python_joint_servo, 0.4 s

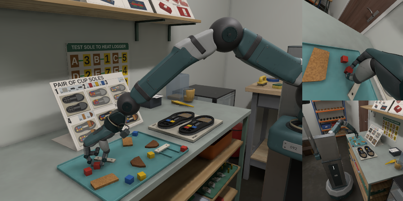R joints 52 52 80 10 -7, 494 -538 24, -5 -5 -100, 69 -73 0, 6, tips 15 31 124, 16 62 125, 7 43 71. Torso joints 630. Base. Camera 889 52 422, -73 -64 -25, -66 75 0
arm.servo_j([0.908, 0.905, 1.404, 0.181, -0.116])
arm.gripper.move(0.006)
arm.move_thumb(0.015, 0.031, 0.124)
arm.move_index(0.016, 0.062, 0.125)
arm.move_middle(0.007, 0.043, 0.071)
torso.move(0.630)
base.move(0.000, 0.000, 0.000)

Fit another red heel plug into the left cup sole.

arm.servo_j([0.922, 0.827, 1.441, 0.222, -0.113])
arm.gripper.move(0.000)
arm.move_thumb(0.016, 0.042, 0.120)
arm.move_index(0.018, 0.052, 0.122)
arm.move_middle(0.007, 0.043, 0.067)
